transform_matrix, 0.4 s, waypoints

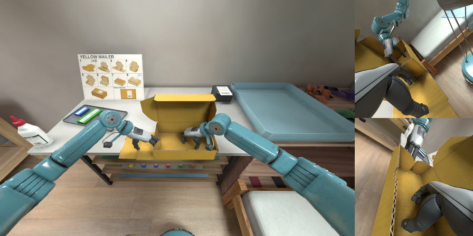R 495 -67 916, 0 -1 -100, 55 83 0, 54, tips 15 14 124, 21 83 125, 4 82 125. L 470 153 927, 5 -1 -100, -7 100 -1, 66, tips 15 -6 124, 21 -87 125, 4 -87 125. Base. Head 0 42. Camera 131 0 1429, 74 0 -67, 0 -100 0
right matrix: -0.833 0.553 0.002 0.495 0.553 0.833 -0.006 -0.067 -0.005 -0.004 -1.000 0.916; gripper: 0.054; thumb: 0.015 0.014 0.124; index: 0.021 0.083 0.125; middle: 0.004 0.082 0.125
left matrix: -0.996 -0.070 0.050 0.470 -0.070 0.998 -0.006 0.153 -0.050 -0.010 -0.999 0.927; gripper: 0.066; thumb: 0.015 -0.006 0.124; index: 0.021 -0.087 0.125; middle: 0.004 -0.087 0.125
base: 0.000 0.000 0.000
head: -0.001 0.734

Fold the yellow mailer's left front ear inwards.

right matrix: -0.834 0.552 -0.012 0.493 0.552 0.834 -0.018 -0.070 0.000 -0.021 -1.000 0.906; gripper: 0.055; thumb: 0.015 0.013 0.124; middle: 0.004 0.085 0.125
left matrix: -0.995 -0.077 -0.061 0.445 -0.077 0.997 -0.005 0.100 0.061 -0.001 -0.998 0.925; middle: 0.003 -0.088 0.125
head: 0.001 0.735
